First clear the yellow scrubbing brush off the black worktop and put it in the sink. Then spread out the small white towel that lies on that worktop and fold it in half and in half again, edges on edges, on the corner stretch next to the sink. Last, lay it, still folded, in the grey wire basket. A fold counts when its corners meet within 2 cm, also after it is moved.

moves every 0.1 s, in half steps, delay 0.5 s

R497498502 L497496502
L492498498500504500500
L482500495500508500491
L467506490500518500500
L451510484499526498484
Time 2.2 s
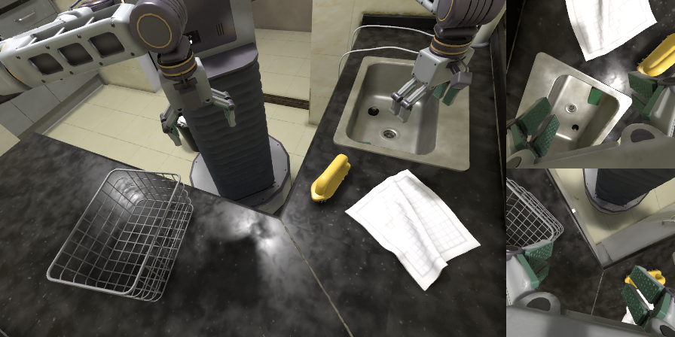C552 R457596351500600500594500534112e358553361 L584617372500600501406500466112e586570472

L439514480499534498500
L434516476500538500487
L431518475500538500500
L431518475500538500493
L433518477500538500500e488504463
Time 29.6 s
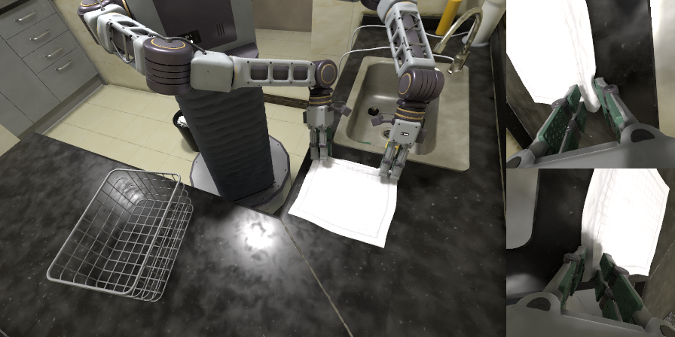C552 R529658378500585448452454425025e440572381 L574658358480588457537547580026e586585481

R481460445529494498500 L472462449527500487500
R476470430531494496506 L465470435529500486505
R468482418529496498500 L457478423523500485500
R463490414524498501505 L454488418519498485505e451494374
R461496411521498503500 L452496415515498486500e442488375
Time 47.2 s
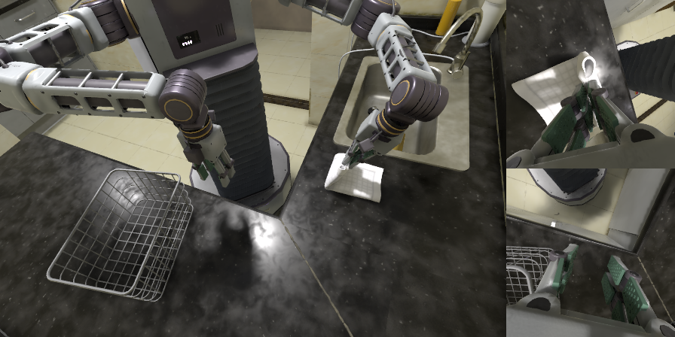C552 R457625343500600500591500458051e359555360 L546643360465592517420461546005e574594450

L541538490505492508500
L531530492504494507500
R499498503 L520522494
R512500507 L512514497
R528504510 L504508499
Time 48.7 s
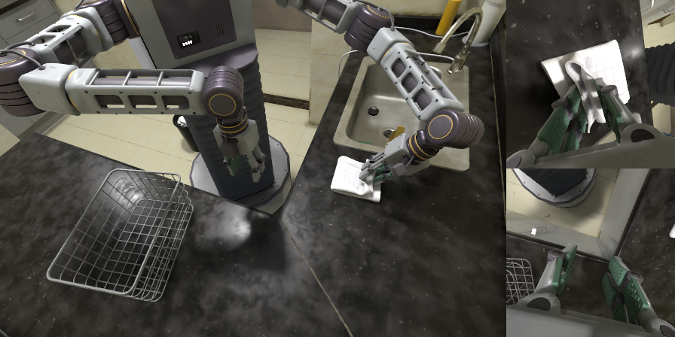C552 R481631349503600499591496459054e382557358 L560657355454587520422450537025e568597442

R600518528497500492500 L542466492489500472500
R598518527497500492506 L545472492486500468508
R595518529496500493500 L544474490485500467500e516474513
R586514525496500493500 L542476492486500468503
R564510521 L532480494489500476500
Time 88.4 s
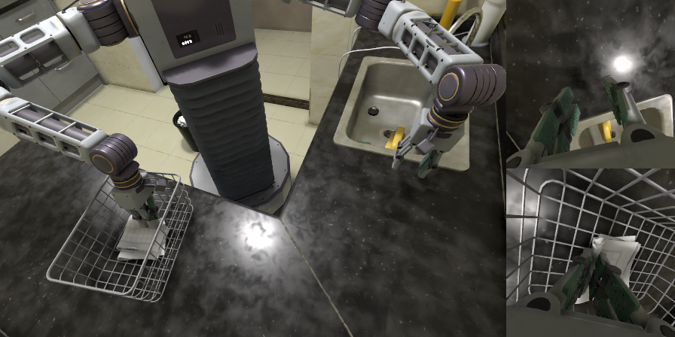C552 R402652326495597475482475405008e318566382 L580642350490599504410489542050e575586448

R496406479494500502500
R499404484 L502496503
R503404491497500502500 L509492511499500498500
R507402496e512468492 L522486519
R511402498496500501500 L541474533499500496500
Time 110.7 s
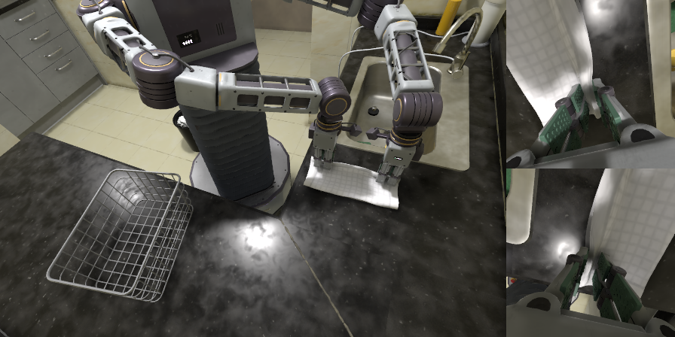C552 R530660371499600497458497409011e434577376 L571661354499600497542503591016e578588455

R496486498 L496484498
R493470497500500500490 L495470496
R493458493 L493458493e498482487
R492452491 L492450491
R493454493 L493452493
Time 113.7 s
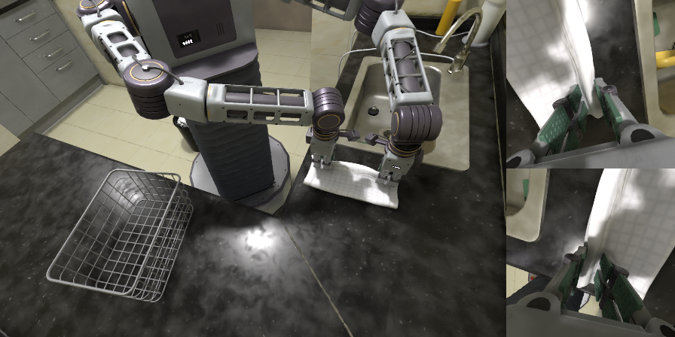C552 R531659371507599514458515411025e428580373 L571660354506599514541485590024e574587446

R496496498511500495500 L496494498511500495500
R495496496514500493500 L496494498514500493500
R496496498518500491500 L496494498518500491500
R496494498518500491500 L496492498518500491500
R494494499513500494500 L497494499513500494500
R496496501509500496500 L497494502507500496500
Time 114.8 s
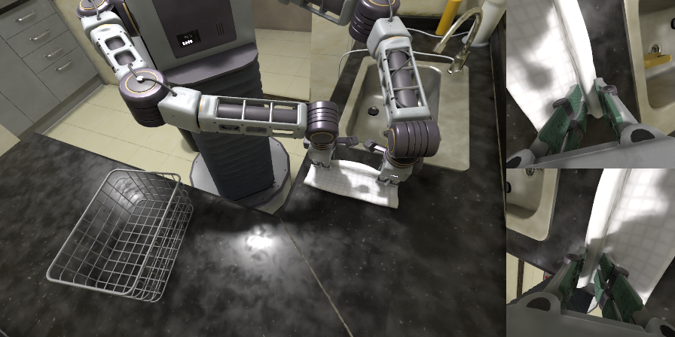C552 R530658370514594530460533414024e424585371 L571659353513594530540467586024e567586435

R497498499 L497496499
R495500496500500500490 L495498496500500500490
R494500494 L494498494
R493500493500500500490 L494498494500500500490
R494498494500500500492 L495498496500500500493
R495498496499500498493 L495498496500500500493
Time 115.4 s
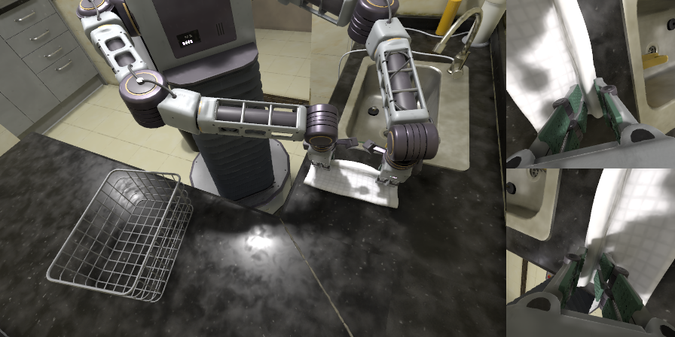C552 R530658370514594531460534415024e424585372 L571659353514594531539466585024e566586435

hold
R496496501500500500495 L497496499499500498500
R494490499497500502500 L497488499496500501500
R495482496491500504500 L496480498492500503490
R494468494483500506500 L494468494484500508500
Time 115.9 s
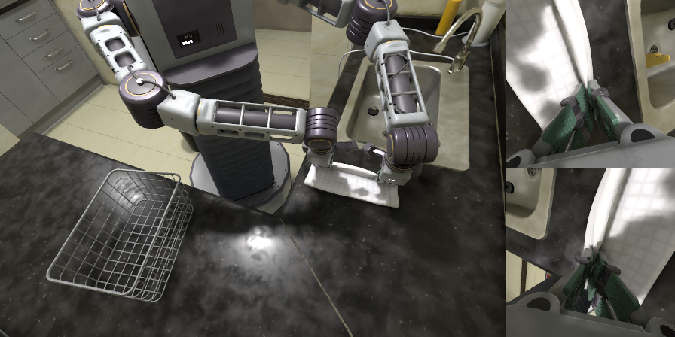C552 R529659368514594531460534415005e424585371 L570660351514594531540466585005e564587433

R492458491478500510500 L493458490478500510500
R491452489474500512500 L492452488474500512500e528482532
R492454488474500512500 L492452488474500512500
R493464490480500510500 L492462491479500509500
R494476494487500506500 L494476494487500506500
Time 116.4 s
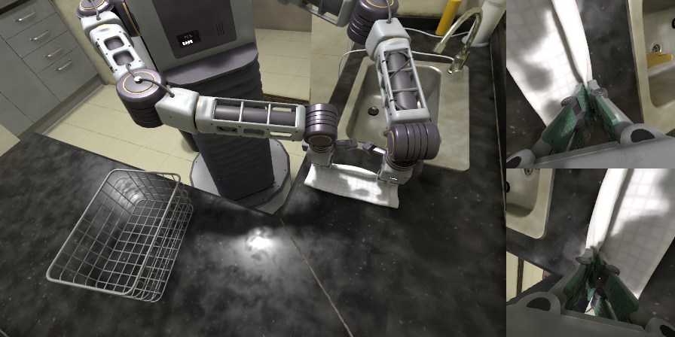C552 R529656367512596525459528413004e424582371 L569657350511596526540472587004e567586436

R495486496 L496488498
hold
hold
hold
L497496502498500501500
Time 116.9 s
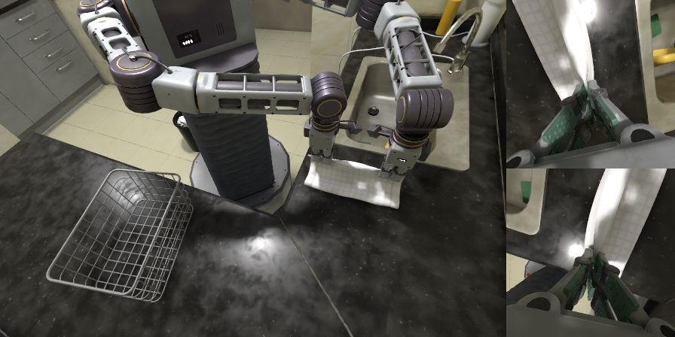C552 R528646365504600507458508410004e426572371 L568647347503600507542492591004e573582444

R497496502498500501500
R498500504497500502500 L499500503496500501500
R500508507495500503500 L502508506494500502500
R503520515489500505500 L504520514489500505500
R506532520483500506500 L506532520484500508500
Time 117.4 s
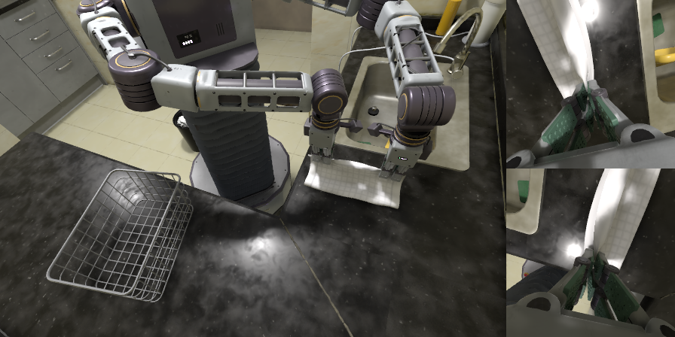C552 R527646364503600507458507410004e426572371 L568647347503600507542493591004e574582444

R508540523479498509500 L509540525479500509500
R508542523481498508500 L509542525481500508500
R505536518484500505500 L508536519486500507500
R500526512 L502526511
R499518506 L498518504497500502500
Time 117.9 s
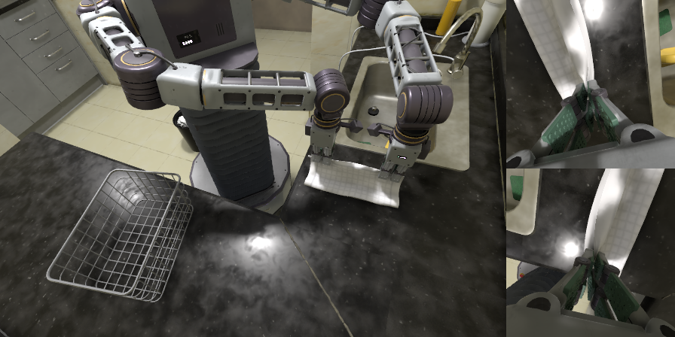C552 R528650367500600499457499410004e430572373 L569652349499600500542501591004e577585450

R497512502498500501500 L497510502
R497506502 L499506503
hold
hold
hold
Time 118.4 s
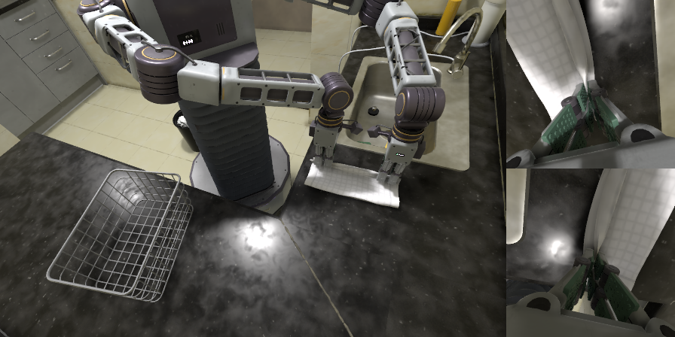C552 R530659370495599489458488410004e435575378 L571661353494599489541512590004e580588459

hold
R496502501504500499500 L498504501503500498500
R493502497508500497510 L496504498507500496510
R491502494509500496500 L494504494508500495500
R491500489509500496516 L493502493508500495517
R491500489508500497500 L492500491507500496500
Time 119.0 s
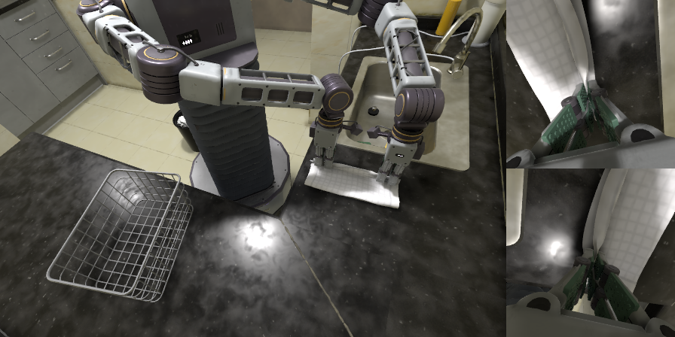C552 R530660370495599488458487410004e436575378 L571661353494599489541513590004e580588459

R492500491505500497513 L493500490505500497511
R492500491503500498500 L493500490503500498500
R492500491503500498513 L492500491503500498513
R492502488 L492502491
R492502488502500499512 L492502491502500499512
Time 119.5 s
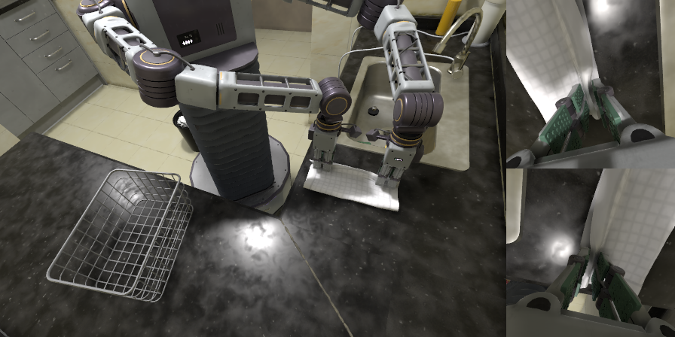C552 R529660369497600494458494410024e433576376 L570661352497600494542506591024e578589454

R491502489 L493502490502500499500
R491502489503500501514 L493502490502500499514
R491502489 L492502491
R493502490 L493502493
R495500496
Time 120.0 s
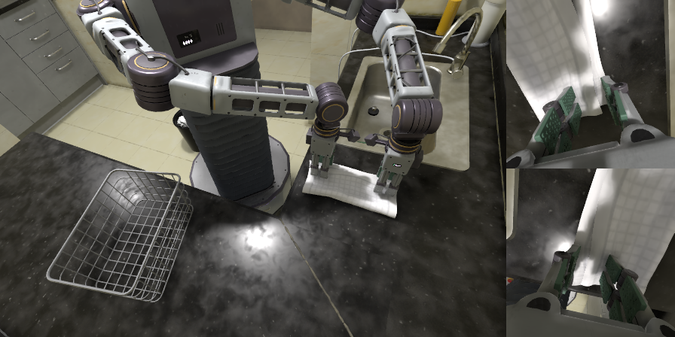C552 R528660366499600497458497409046e431577375 L569661349498600497542504591047e575589450

hold
L498500501
hold
hold
R496494501 L498494501
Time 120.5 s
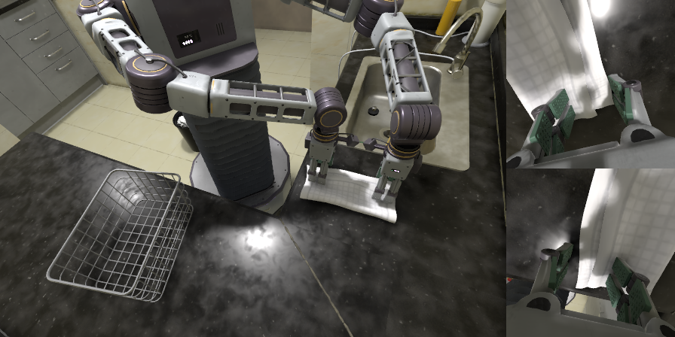C552 R527661363499600498458498409066e430577374 L568662346499600498542503591066e574589447

R497488499500500500492 L498488501502500499490
R496484498 L498482501500500500490
R495480496499500498478 L497478502498500501478
R494482494497500499500 L498480504497500502500
R493486493496500501482 L499488503496500501484
R493496493495500503500 L499496503496500501500
R493502493497500502496 L498502501497500502496
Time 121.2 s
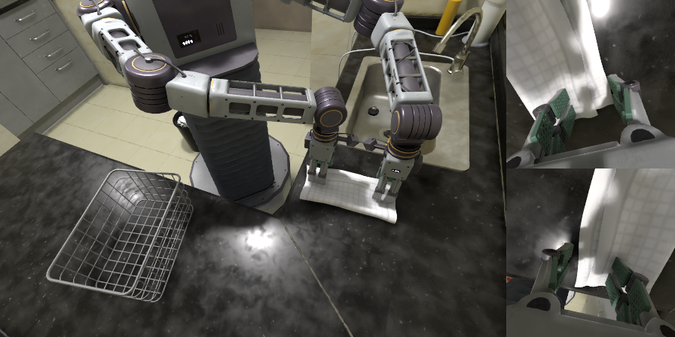C552 R527659363498600498458497409058e430576374 L568661346499600498542503591056e574589447

R496508498498500501500 L498506501
R496510498 L498510501
R498510501 L496510501
R497506502 L497506502
R497502502 L497502502
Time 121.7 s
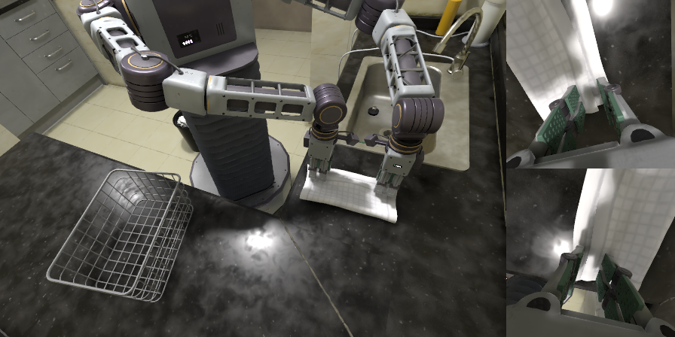C552 R526658361497600495458494409030e430575373 L568659346497600495542506591030e575589450

hold
hold
R497504499 L496502501
R496504498502500499509 L496504498502500499509
R494504494503500498500 L494504494
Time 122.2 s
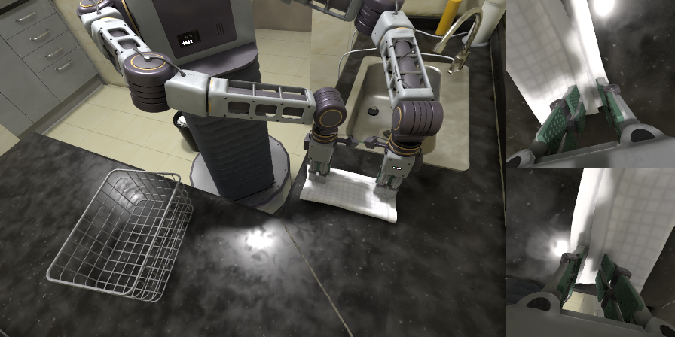C552 R526660361497600494458494409030e430576374 L568661346497600494542507591030e575589449

R492504491503500498515 L492504491502500499518
R492504491 L493504493503500498500
R493506493502500499510 L494504494503500498509
R492506491 L493506493e489498479
R493506493500500500509 L496504493500500500508
R493506493 L496504493
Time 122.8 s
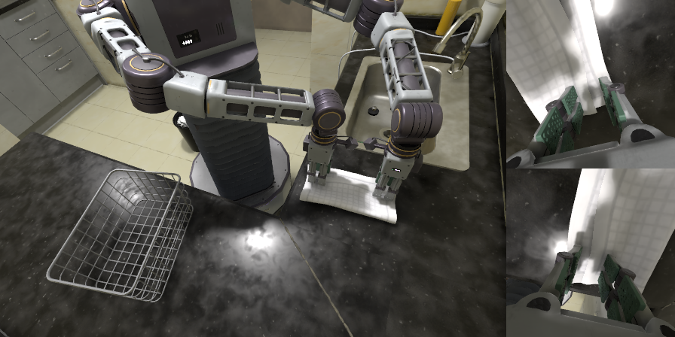C552 R525660359499600496458496409046e429577373 L567661345497600495542505591047e574590447

R494504494 L495504496500500500500
hold
hold
R494504499500500500500
hold
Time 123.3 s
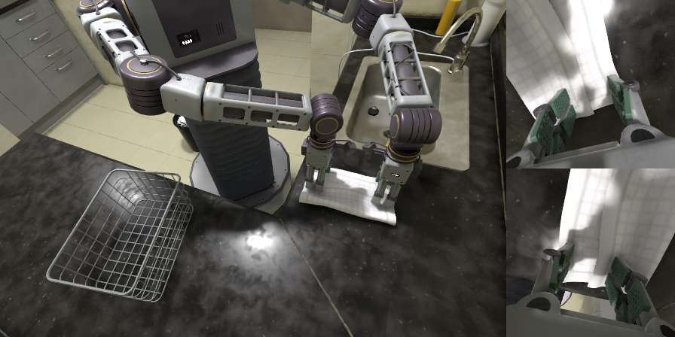C552 R524660357499600497458497409064e428577372 L566662343498600497542503591064e572589444

hold
R496498501 L497498502
R496492501500500500493 L498492504500500500493
R497484509500498500500 L499484510500498500500
R497478521502496499490 L500478519500494500490
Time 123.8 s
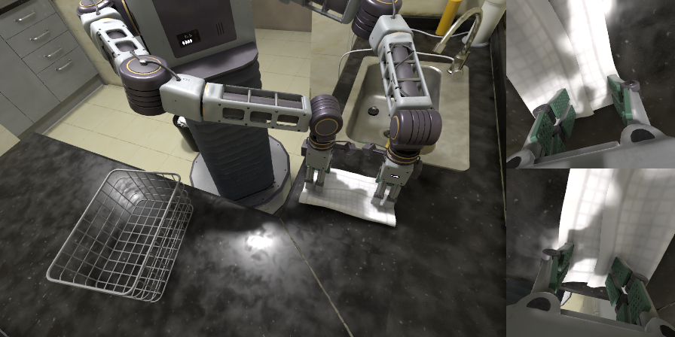C552 R524660357499600497458497409064e428577372 L566662342498600497542503591064e572589443

R500482536502492499490 L502480532502492499490
R501490542502490499488 L503490538503490498486
R503498541504490499500 L503502534503492498500
R502504529 L503508527503494498500
R498512516502498499500 L501512516502496499500
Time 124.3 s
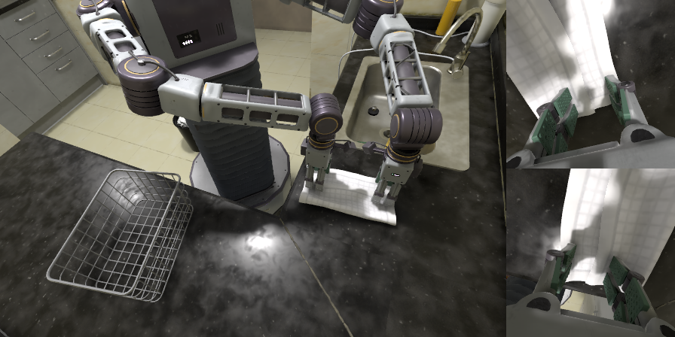C552 R524658359499600498459498409051e427576371 L566660344498600498540503591052e573588445

R497514507 L500512507
R497510502 L497508502
R497506502 L496506501
hold
hold
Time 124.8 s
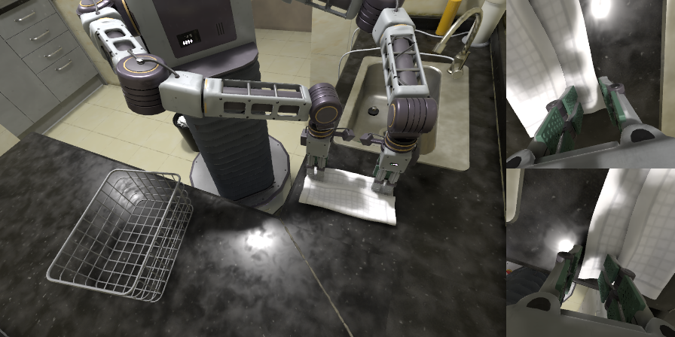C552 R525659367500600500465500406038e427576372 L567661351500600500534500594038e576588451

R498504501501498502461 L497506502503500501462
hold
R497504502502500499500
hold
hold
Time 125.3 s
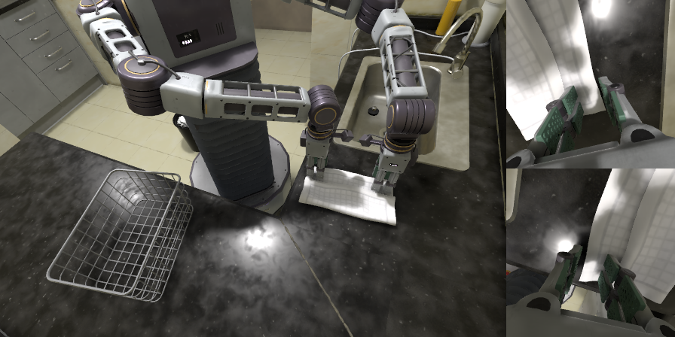C552 R525660367500600499465499406039e427577372 L567661351500600499534501594038e576589451

hold
L499502503
R498494501 L498494501
R496480498 L497480499
R493454493499500498500 L497452495
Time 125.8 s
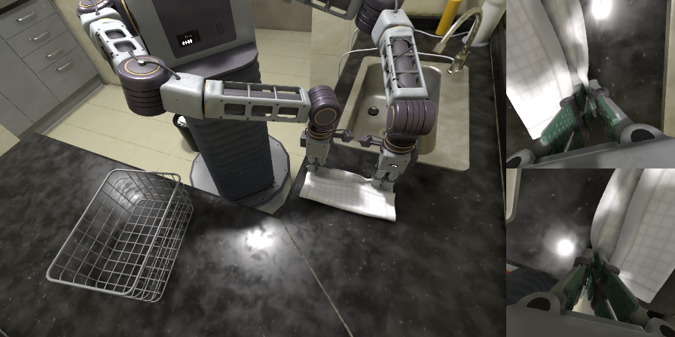C552 R525660367500600500466500406004e427577372 L567662351500600500534500594007e576589451

R491428489495500496500 L495426489497500499500
R491406489492502491500 L493404486494502502500e503468491
R489398490487504487500e468438480 L491394487492502503500e506462494
R491388489484504482500 L493386486491504504500
R491386489481504481500 L494386483491504504500
R487388480483504485500 L493388474489504505500
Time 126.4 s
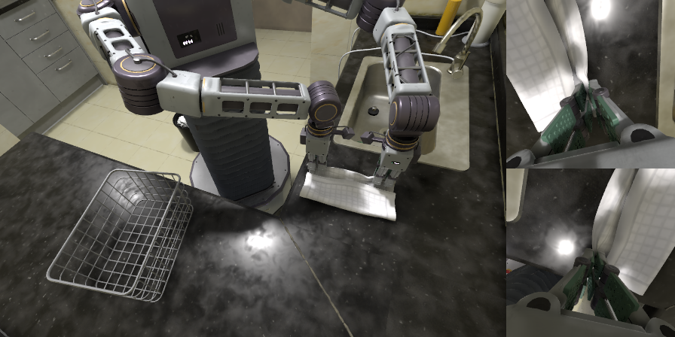C552 R524652365502600498466499406003e425572370 L567654350500600500534500594007e576586450

R484396468485506491500 L485392462487502506500
R478404452484506498500 L478402448486502504500
R473408441483508504500 L472408435486504504500
R471414433484508505500 L470414429484504505500e467466443
R470422429484508505500 L468422425484504505500
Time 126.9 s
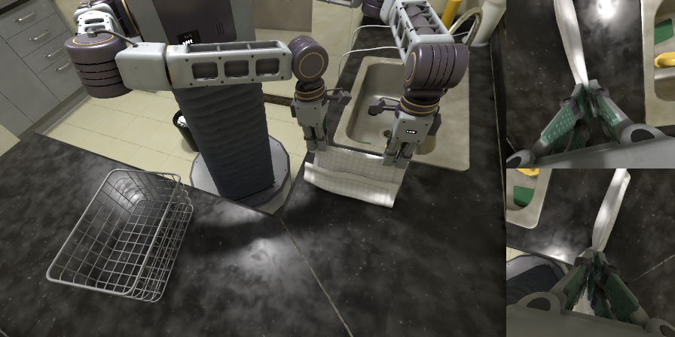C552 R522624362516597484462491408003e413555365 L565626345496600491537510593007e578577450

R466444422484506505500 L463440417484504505500
R460466414487506506500 L458466410486502504500
R459486407489506505500 L457486404488502503500
R460496409491506504500 L459498407489502502500
R469502430492504503500 L466502429491502501500
